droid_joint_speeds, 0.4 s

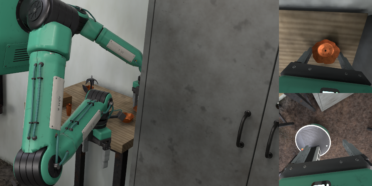R joints -26 29 -18 135 17 -99 33, 249 -247 53, 0 0 -100, 0 -100 0, 110. L joints 70 2 -109 42 -89 62 -129, 702 34 24, 0 0 -100, 14 -99 0, 83. Torso joints 786. Camera -494 -1278 819, 62 69 -38, 77 -63 10

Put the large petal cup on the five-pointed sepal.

[0.00, 0.00, 0.00, 0.00, 0.00, 0.00, 0.00, 0.00, 0.23, 0.23, 0.00, 0.52, -0.03, 0.10, 0.36, 0.33, 0.000]
